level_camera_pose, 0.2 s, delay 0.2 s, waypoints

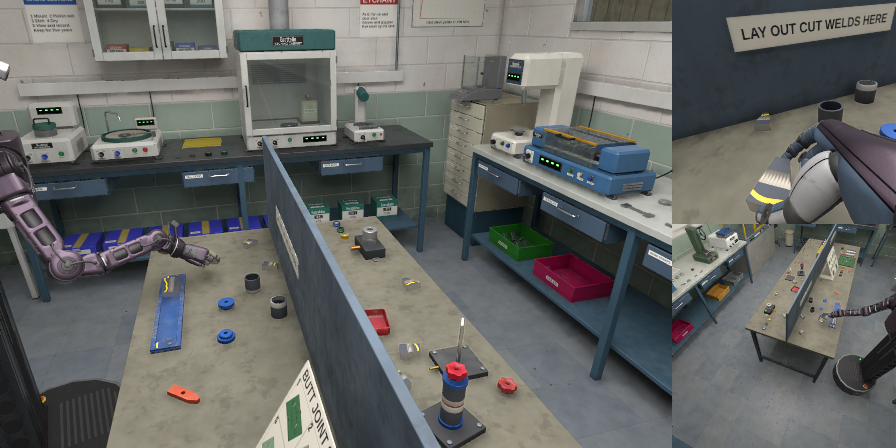R -442 749 1429, 27 69 67, 92 1 -38, 32, tips 12 8 104, 13 69 105, 5 38 53, -8 35 48, -18 35 43. Base. Camera 812, 0 40 92, 100 1 0
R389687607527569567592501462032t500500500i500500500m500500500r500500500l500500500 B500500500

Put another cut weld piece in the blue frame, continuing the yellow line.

R377680580497569573600505499017t502520498i502481497r499501499l500499500
